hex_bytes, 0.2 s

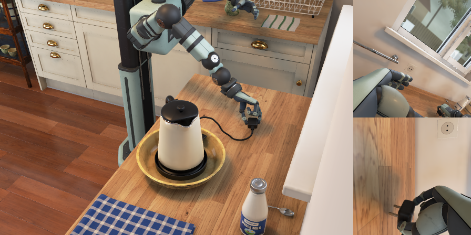R 250 904 1145, 5 79 -61, 99 -14 -10, 16, tips 13 23 104, 13 67 105, 6 36 56, -8 34 50. L 278 682 1645, -32 10 -94, -95 -5 32, 81, tips 13 10 103, 18 -89 104, 3 -89 105, -11 -90 102. Camera 951, -2 61 79, 100 3 0

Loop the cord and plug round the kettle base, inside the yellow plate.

9797036D573181F6B7FCB8008008008008008007FC8017E08008007E3800800800800800800000800800800800800800800800800800800800
